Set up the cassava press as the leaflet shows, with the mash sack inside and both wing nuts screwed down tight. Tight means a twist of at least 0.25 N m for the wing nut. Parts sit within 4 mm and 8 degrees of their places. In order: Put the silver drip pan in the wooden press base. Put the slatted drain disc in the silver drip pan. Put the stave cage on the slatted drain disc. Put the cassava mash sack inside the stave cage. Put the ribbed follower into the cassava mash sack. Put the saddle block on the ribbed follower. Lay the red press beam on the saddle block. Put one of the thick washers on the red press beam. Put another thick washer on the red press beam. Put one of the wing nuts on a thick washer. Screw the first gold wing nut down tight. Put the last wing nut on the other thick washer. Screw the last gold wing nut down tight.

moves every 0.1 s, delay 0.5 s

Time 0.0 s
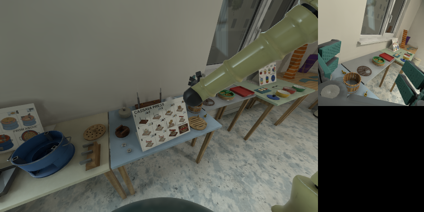C537 R563565397551508586586505449112e595471297

hold
R500497500
R500490500e500491500
R500482499e500482500
R499476499e501477499
R499474500e501477496
R500476500e501478498
R500479500e500480500
R499482500e499481503
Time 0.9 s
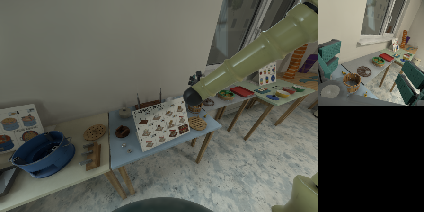C537 R563564397551508586586505449112e595472296

R499489500e498485506
hold
hold
hold
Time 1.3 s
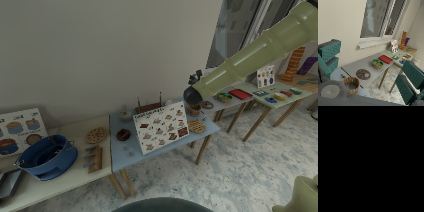C537 R563563397551508586586505449112e595471296

hold
hold
B504500503
R500500500 B516500510
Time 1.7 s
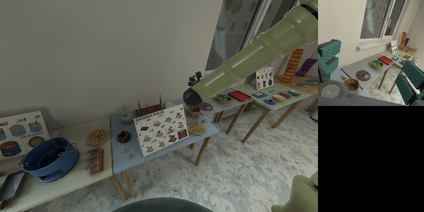C537 R563565397551508586586505449112e595471297

B532501519
B544501527
R497503506 B548501529
B546501528
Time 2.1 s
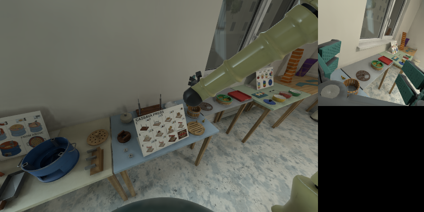C537 R563565397551508586586505449112e595471297

B538501524
B523500514
R501498496
hold
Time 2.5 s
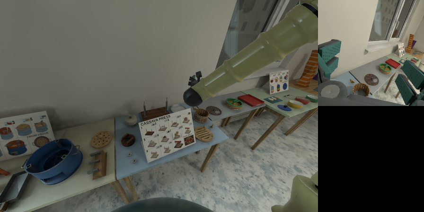C537 R563565397550508586586505449112e596471293

R501497496
hold
hold
hold
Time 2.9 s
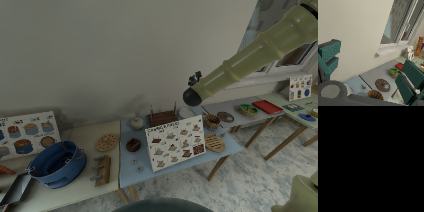C537 R563565397551508586586504449112e595471296

hold
R499499499
hold
hold
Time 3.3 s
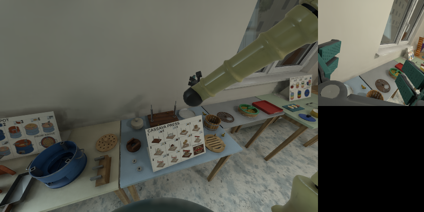C537 R563565397551508586586505449112e595471297

R501488510496502502500
R504478521492504504500
R507480530489506507500
R509491533487507509500
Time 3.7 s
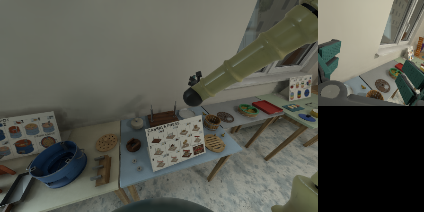C537 R563565397551508586586505449112e595471297

R512512533486506509500
R514533528486506508500
R514547521488505507500
R513552516491504506500e504521531
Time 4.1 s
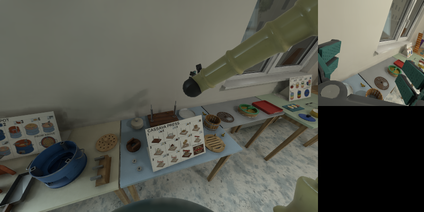C537 R564559404554517583583504445112e597470294

R512553512493503506500e504522530
R511552509493503505500
R511550508494503504500
R510547507495502504500
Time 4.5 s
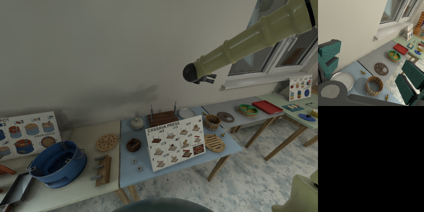C537 R569567417558540571577502436112e599474300

R508540505496502504500
R507532503496502503500
R504518501
R501505500
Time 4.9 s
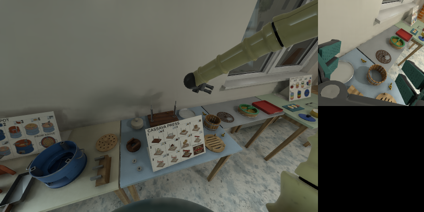C537 R574590422558552563573501432112e601483313

hold
hold
hold
hold
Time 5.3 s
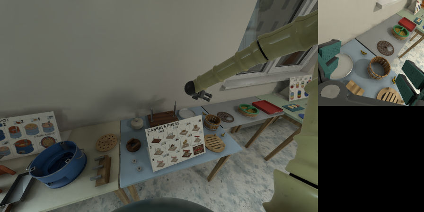C537 R578606425557558557571500430112e602493323

R499499500
hold
R499499500
hold
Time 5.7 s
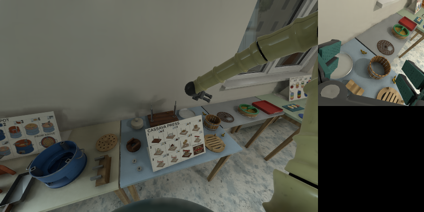C537 R578607425557558558571500430112e603493323

hold
hold
R503516510499495501460
R507533519497491503460
R511546523496489503460
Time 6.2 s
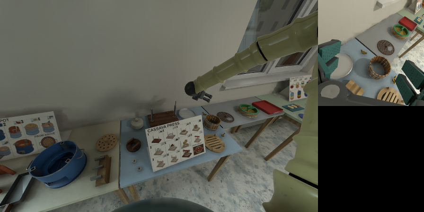C537 R578607425557558558571500430112e603493323

R511550523496488503460
R508551522496487503460e514533518
R507551521496487504469e513533517
R508552520496487503500
R509553520496488503500
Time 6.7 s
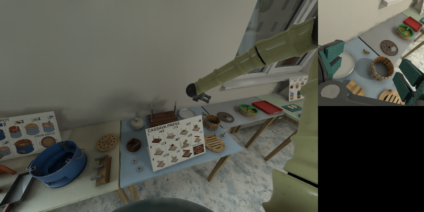C537 R580613429552561560576500434094e606498326

R509552519496488503500
R507548517496488503500
R506541513496490502500
R504535511497491501500e501524511
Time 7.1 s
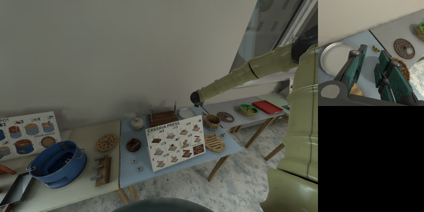C537 R583635439539566564586500449026e611512334

R502529508498492501500e500520509
R502524505498494501500
R501513502
R500504501
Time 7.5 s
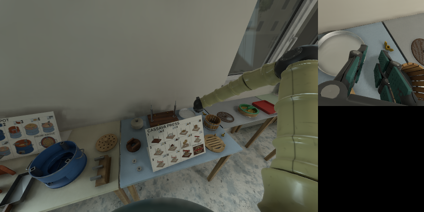C537 R587657448525572565593500464026e614527341

hold
hold
R502507509
R506516518500500501500
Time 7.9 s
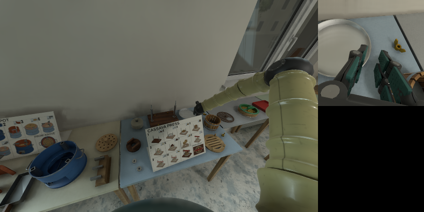C537 R589670452517574565597500475026e614536346

R506520522
R506519520
R505515516
R504512512
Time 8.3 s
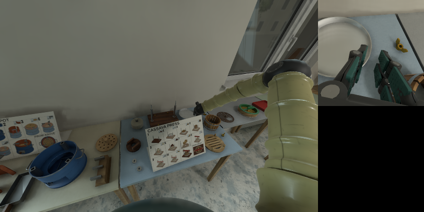C537 R589671453516574565597500475026e614537346

R502510510
R502508507500499501500
hold
R500500500501500500500
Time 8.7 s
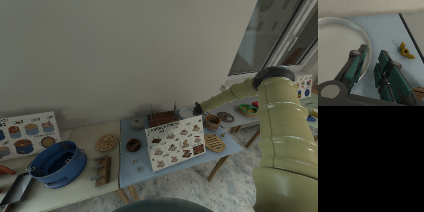C537 R591679461516575564597501475026e610545351

hold
hold
R499499500500500500474
hold
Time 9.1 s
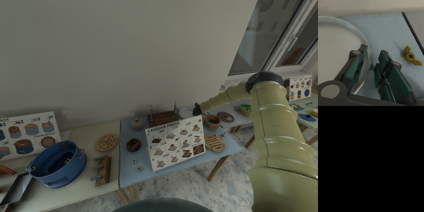C537 R593684466515575565597502476026e608551354

hold
hold
R500498500
R500492500
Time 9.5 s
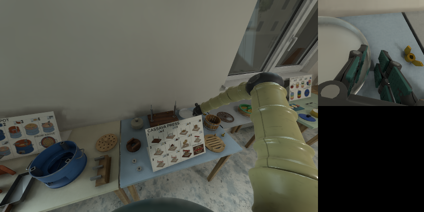C537 R593685466515574565597502476026e609551353

R499484500
R499476499e496479496
R499472499
R500473499
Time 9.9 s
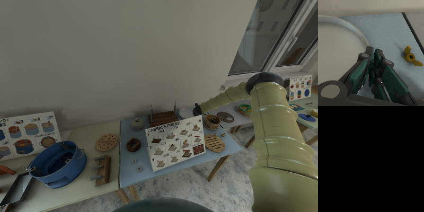C537 R593684466515574565597501476004e608551354

R501476500
R500485500
hold
R499499500
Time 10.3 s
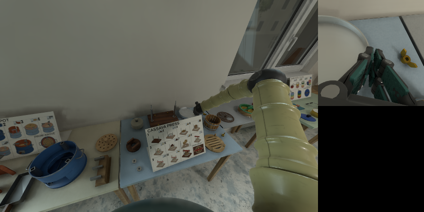C537 R593679466515574565597502476004e608546352

hold
R499496499
R498481497500501501500
R497463495
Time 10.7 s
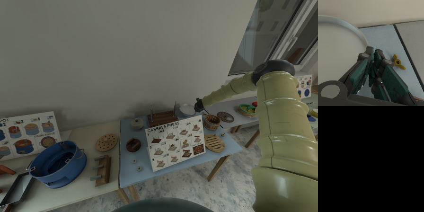C537 R593669466515574565597502476004e606538351

R496451491500503500500
R496448487500504500500e485454484
R495447484500504500500e485452481
R494450481499504500500e488455478
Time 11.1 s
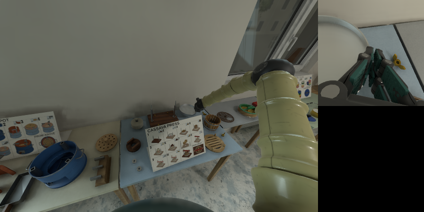C537 R593669466515575565597501476004e606538350

R491452476499504500500e491457476
R488455472500505500500e491460474
R483457469500505500500e492462473
R480463466499505500500
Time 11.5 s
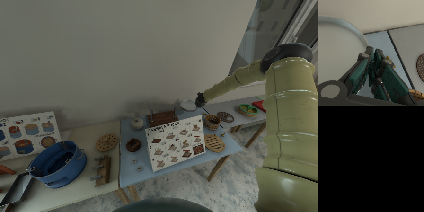C537 R592654463517574565596502473004e603522345

R476468465499505500500
R472474464500505500500
R467480464500506500500
R463485464500506500500e477478487
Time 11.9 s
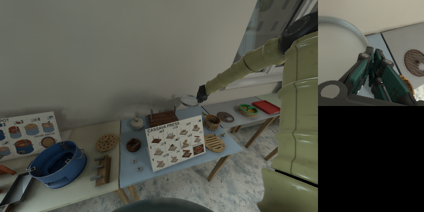C537 R588631452521574564594501467004e600503334

R460493466500506500500e472482493
R457500468499506501500e470488499
R456508472499506501500
R456515474500507500500
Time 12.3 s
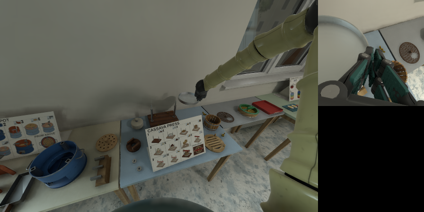C537 R580618439525575562592501462004e596490323

R458523480500507500500
R460530485500507501500
R464536492500507501500e460520528
R468540499500507500500
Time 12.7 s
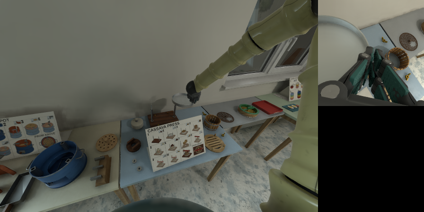C537 R562614422531575559588501453004e585482320

R472542506500507500500
R476544511500506501500
R481544515500504501500
R484542519501502501500
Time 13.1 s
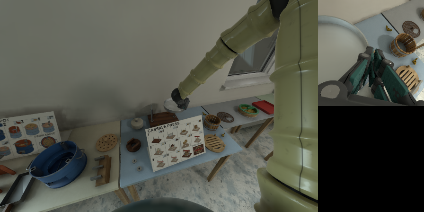C537 R544624413537575554582500443004e569485328

R487537521501501501500
R490532521501501501500
R493525519e488527515
R495520517501500501500
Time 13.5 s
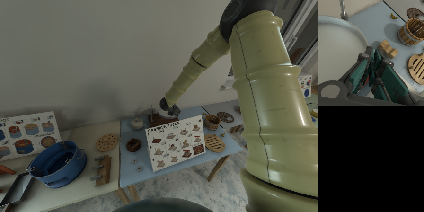C537 R531643415544575549575499434004e553498342

R495514514500501501500
R497510510
R499505506
hold
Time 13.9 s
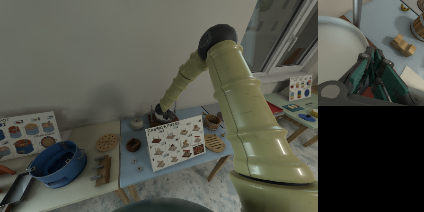C537 R525660423545576547573499432004e545515353

hold
R500499499501500500500
hold
hold
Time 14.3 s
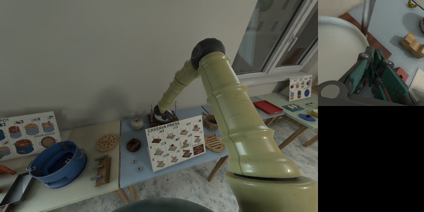C537 R523667430546576546572499430004e542523357

R497500498502498502500
R496503496503496503500
R497507497502497502500
R499510499
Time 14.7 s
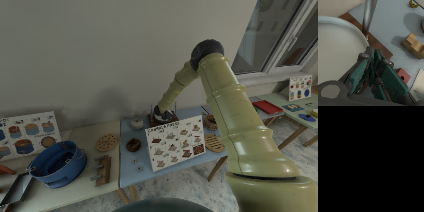C537 R523668430546576547572500431004e542523357

R499512500
R500512499
R500509499
R499507500
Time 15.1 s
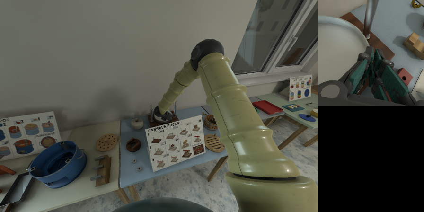C537 R522669430543575550574502433004e542523357

R499504500500499500500
R499502499500499500500
hold
hold
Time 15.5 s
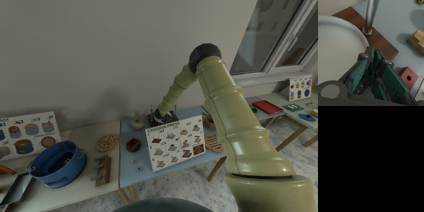C537 R522674429542575550574503433004e541527359

R500497499500500499500
R500496499499501498500
R500497500499501498500
R499499500499502498500
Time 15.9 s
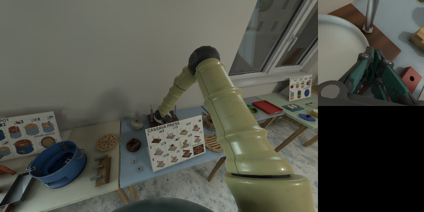C537 R522676430542576550575503433004e541529359

R500501500
R500502500
R500501499
hold
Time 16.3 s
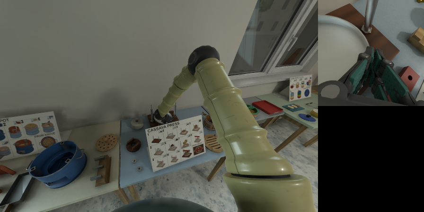C537 R522675429544576549574501432004e540528359

hold
hold
R499500500500499500510
hold
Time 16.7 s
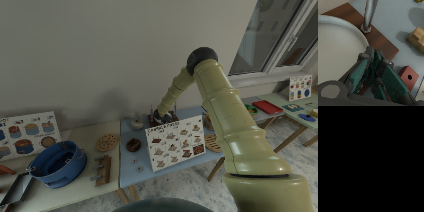C537 R522676430546575547572499431004e539530360

hold
hold
R499493498
R498483497500501500500
R495474494e498479490
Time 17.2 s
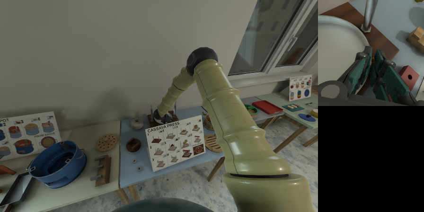C537 R522676430546575547573499431015e539530360

R491472491
R491478492
R495490496
R499498500
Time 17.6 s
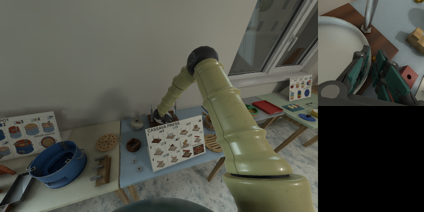C537 R522674429545575548573499432016e539529359

hold
hold
R510484501500499500520
R521469503
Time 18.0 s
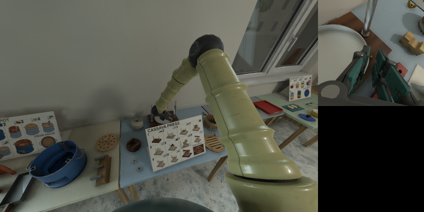C537 R519664426546575547573499431016e539520355

R529461502500498501500
R533460500500498501500
R536461498499498501500
R538463496499498500500
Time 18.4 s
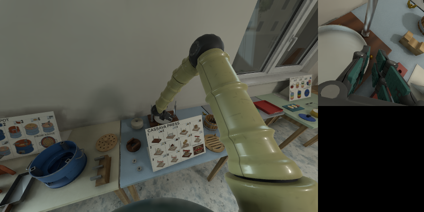C537 R519663426546575547573499431016e539519355

R540466493499498500500
R541469490499498500500e536474474
R543473487500498501500e536476473
R545476484500498501500
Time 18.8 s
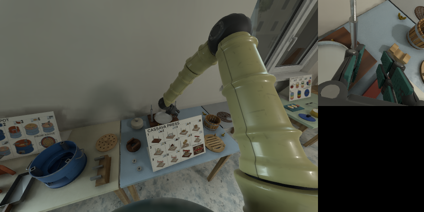C537 R532646427543576549575500434036e551507348

R546481481499498500500
R545485479499498500500
R545490477499498500500
R545494474499498500500
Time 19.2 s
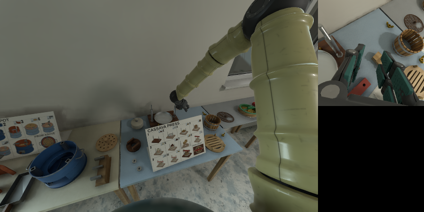C537 R550632424541577550577500437036e568495338

R544499471500498500500
R543504470500498501500
R540509469499498501500e537502474
R538514468499498500500e536505476
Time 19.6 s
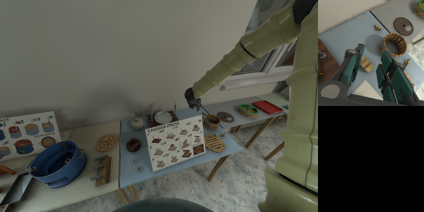C537 R570625415538577551580501440036e586487325

R535518466499498500500e539510478
R534522466499498500500e541515479
R531525466500498500500e541519481
R527529466500498500500e541523482
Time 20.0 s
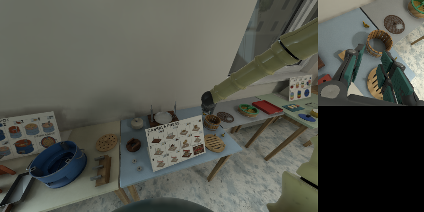C537 R589625403535578552582502443036e605485312

R522532467499498500500
R520535467499498500500
R516535470500498500500
R513534472500498501500
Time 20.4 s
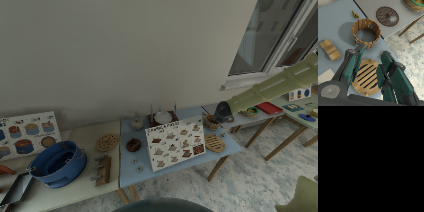C537 R605634389533578553584501446036e622489302

R509531476499498501500
R506527480
R503523484499499500500
R502518488500499500500
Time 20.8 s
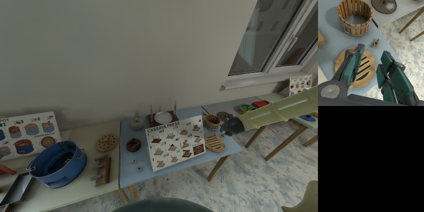C537 R616648374531579553586501449036e640501295

R501510492
hold
R499499500
hold
